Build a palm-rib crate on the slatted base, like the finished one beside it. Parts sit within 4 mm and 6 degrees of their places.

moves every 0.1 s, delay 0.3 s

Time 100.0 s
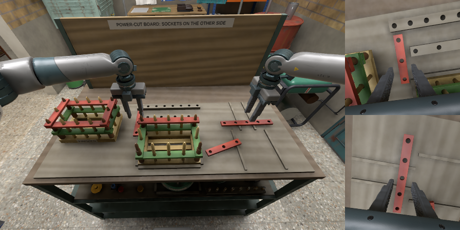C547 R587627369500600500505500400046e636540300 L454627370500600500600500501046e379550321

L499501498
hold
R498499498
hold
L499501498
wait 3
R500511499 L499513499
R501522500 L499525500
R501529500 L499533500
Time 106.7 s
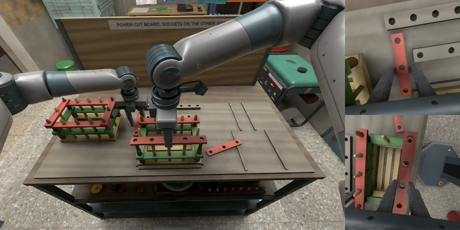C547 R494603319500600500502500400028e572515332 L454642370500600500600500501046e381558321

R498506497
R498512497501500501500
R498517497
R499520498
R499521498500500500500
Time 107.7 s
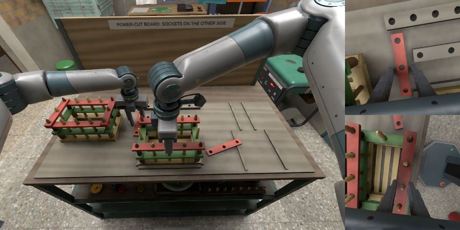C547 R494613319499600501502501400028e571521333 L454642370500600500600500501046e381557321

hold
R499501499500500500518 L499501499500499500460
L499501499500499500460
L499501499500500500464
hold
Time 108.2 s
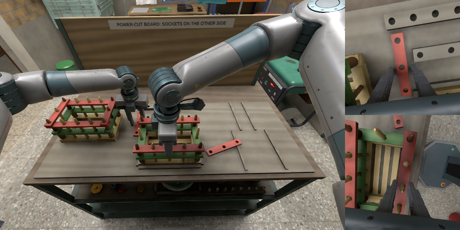C547 R494615319499600501502501400028e570523334 L454642370500600500600500501046e381557322

R499496499 L499497499
R503477500500498499500 L499477499
R510458502500495499500e528478488 L499453499
R526452505500493499500 L499436498
R543459509500493499500 L499431496e511464506
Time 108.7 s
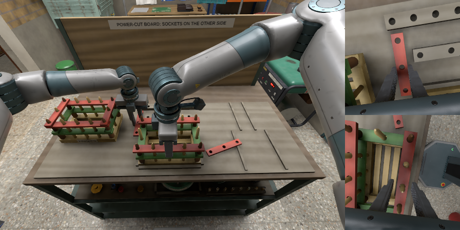C547 R494615319499600501502501400046e570523334 L454641370500600500600500501027e381557321

R557473514500493499500 L501431493
R563485517500493498500 L504434487
R565494517500493498500e575515472 L508445472
R565500517500493498500e571520470 L512457456500499500500
R564508516501493498500e568524468 L515472443
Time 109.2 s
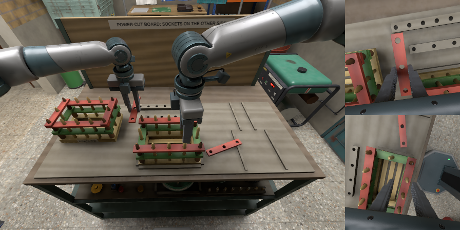C547 R510598324500600501512501401046e587513327 L454614369500600500600500501027e379544321

R563517515501493498500e561531469 L518484436
R557531514500493498500e552536473 L520494433
R549543513500493498500e542540478 L519500436
R536555510500493497500e530542487 L514510452
R524560506501493498500e519541493 L508518470498499499500
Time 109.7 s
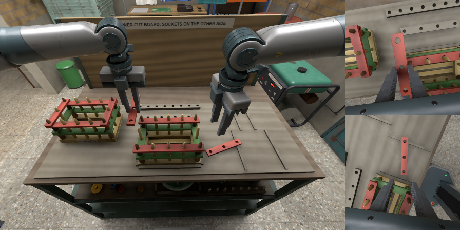C547 R538601332502600502523501403046e615519315 L461599348500600501600500502027e377533318

R512554503501495498500e510536499 L503517486
R505541501501496499500 L500510494
R500524500
R499511498
hold
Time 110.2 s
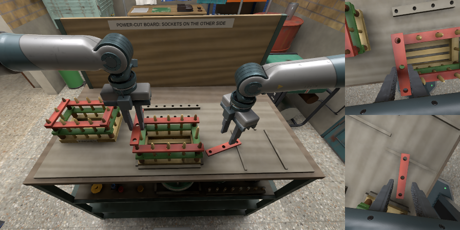C547 R552623336504600501532500405046e626534310 L465603333500600500600500503027e378534319

hold
hold
hold
hold
hold
R498499499
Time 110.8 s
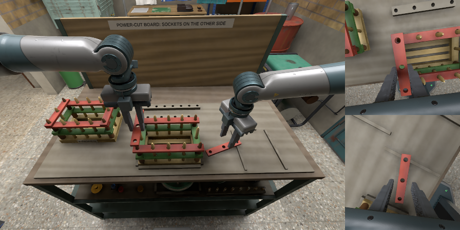C547 R552628336504600502534501406046e626537311 L466603333500600500600500503027e378534319

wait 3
R498512498499500499500 L499503498500501500500
R498524498 L499506498
R498531497 L499511498
R498530498 L499514499
R498525498 L499516498
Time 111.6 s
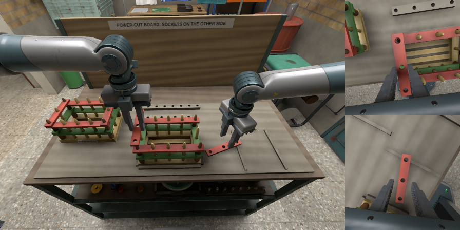C547 R552628336504600502534500406046e626538311 L466603333500600500600500503027e378534319

R499519498 L499516498
R499512498 L499516499
L499516499
R498502499 L499511499
R498500499 L499506499501500500500
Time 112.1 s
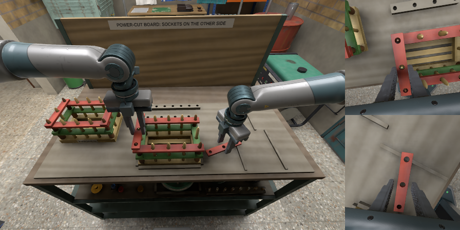C547 R552640335505600501534499406046e624545313 L466609332500600500600500502027e378538320

hold
L499501498
hold
hold
hold
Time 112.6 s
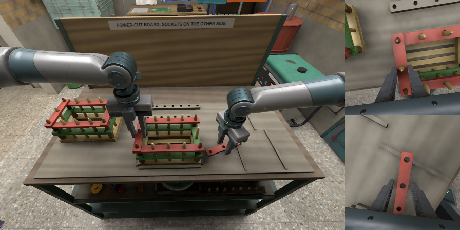C547 R552641336505600501534499406046e624546313 L466613333500600500600500502027e379540320

R498500499500500499460 L499501499500500500519
R499500499500500499460
R498500498500500500471
hold
R498493498500496500500 L497488498
R499479499500489500500e506488494 L494466498
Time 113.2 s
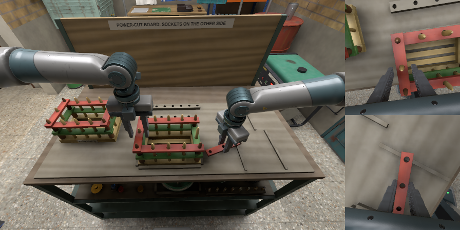C547 R552641336506600501534499406027e624546313 L466613333500600500600500502046e379540320

R498466499499482500500e506480493 L482450498
R498459498499479500500e508478491 L466448498
R497458498498478500500e508481491 L450458497
R495458498498478500500e506482492 L439469498
R493459499498478500500e504481493 L442479498
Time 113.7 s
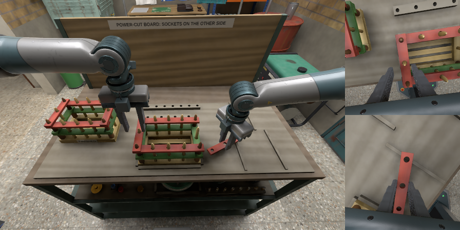C547 R552634336505600502546499411028e624542312 L462601332500600500600500502046e376535318

R491459499499478500500 L454486498
R489460499499478501500 L470492498
R486461499499478501500
R481464499499478501500
R474467499499478500500
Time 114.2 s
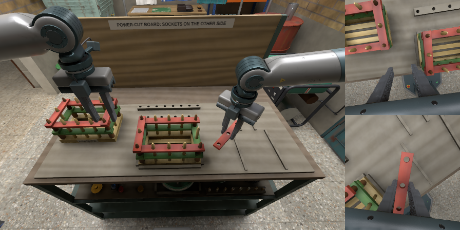C547 R551617336504600501571498429028e626531310 L442590332501600500600499502046e359530302

R468473499499478500500 L498501499
R462481499499479500500e478492516
R459489499499479501500
R457494499499478501500
R457500499499478501500
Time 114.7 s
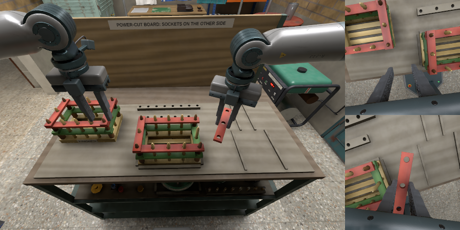C547 R541601336503600501592498460028e619523313 L439589332500600500600500502046e356531300

R460507499500478501500
R468512499500481501500
R481514499500486501500
R492512498500491501500
Re508511499
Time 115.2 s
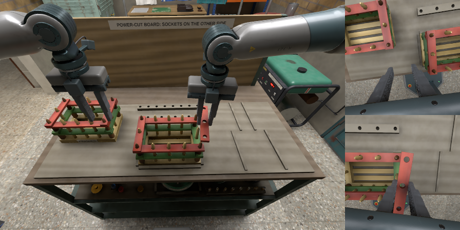C547 R524600336502600500600498492028e604520322 L439589332500600500600500502046e356531300

hold
hold
hold
hold
hold
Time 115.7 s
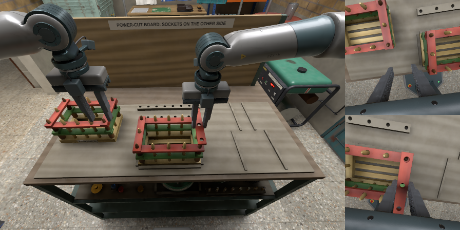C547 R521604336501600500600499502028e601523325 L439589332500600500600500502046e356531300

hold
hold
R499500498
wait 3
R498506499
R498513499500500501500
R498518499
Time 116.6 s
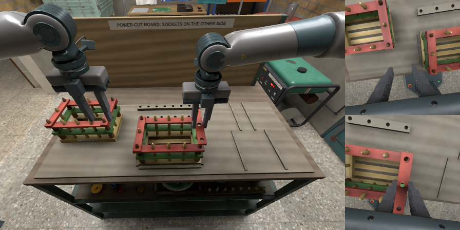C547 R521604336501600500600499502028e601523324 L439589332500600500600500502046e356531300

R498519498
R498518498
R498517498
R499512499
hold
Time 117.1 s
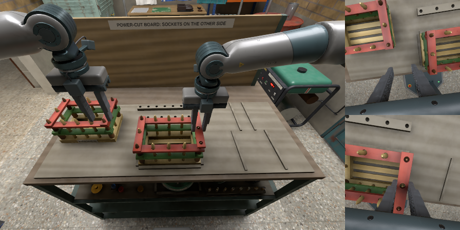C547 R521609336500600500600500502028e601527325 L439589332500600500600500502046e356531300

R498502499
hold
hold
hold
R499501499500500500518
hold
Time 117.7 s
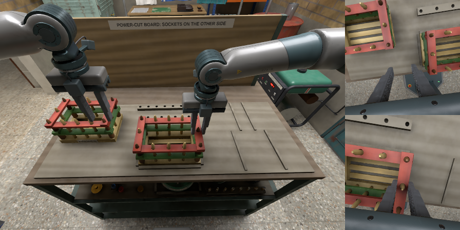C547 R521613336500600500600500502028e601530326 L439589332500600500600500502046e356531300

hold
R498500498
R498496498
R501478498e511490492
R507458499
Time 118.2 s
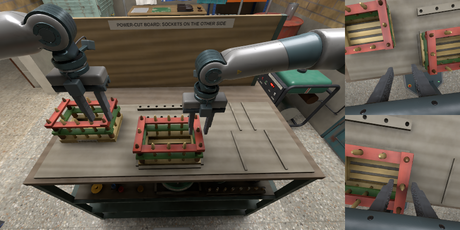C547 R521613336500600500600500502046e602530326 L439589332500600500600500502046e356531300

R521448499
R536451499
R549461499
R554470499e552500462
R545480499
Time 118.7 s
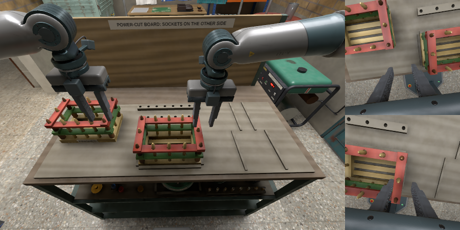C547 R526600336500600500600500502046e605523322 L439589332500600500600500502046e357530300

R531488499
R515495499
hold
hold
hold
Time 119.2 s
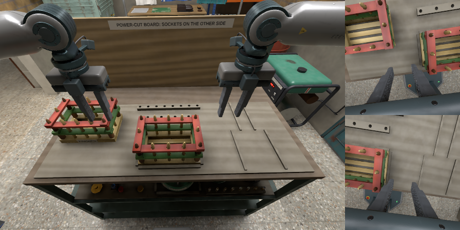C547 R544589336499600500600501502046e622519309 L439589332500600500600500502046e356531300

hold
L499500498
hold
hold
hold
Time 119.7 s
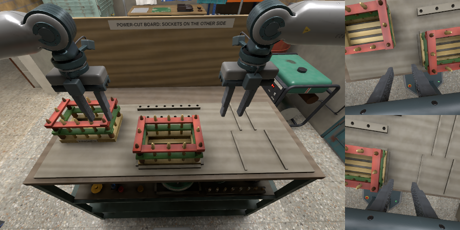C547 R546589336500600500600500502046e624519308 L439589332500600500600500502046e356531300

hold
hold
hold
hold
hold
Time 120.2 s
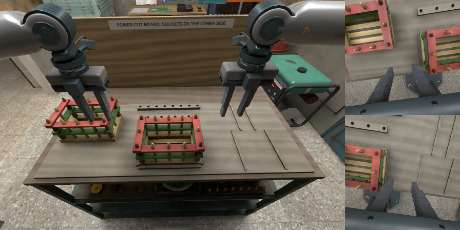C547 R546589336500600500600500502046e624519308 L439589332500600500600500502046e356531300

done
